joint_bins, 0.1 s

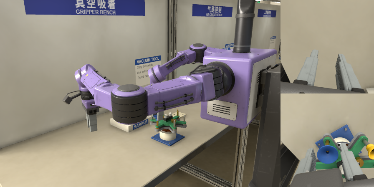R joints 98 3 78 94 -55 -93 52, 390 97 155, 0 0 -100, 91 -41 0, 47. L joints 78 80 104 102 -54 -114 -55, 469 428 197, 0 0 -100, 91 -41 0, 35. Torso joints 832. Base. Camera -254 926 585, 64 -71 -29, -75 -67 -3

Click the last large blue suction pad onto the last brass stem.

133 129 130 129 134 125 128 128 128 128 128 128 128 128 128 94 128 128 128 128
